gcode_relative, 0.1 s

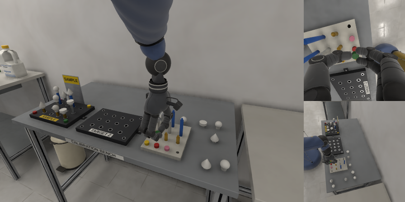R 546 -612 81, 0 0 -100, -97 26 0, 9, tips 0 -17 159, 15 12 160, -15 16 161. Base. Camera 101 -799 462, 81 38 -45, 42 -91 -2

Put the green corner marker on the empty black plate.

G91 G1 X-1.7 Y22.0 Z-0.1 A0.0 B0.2 C0.0 S0.0
M100 (middle) 0.0 -1.5 -0.8
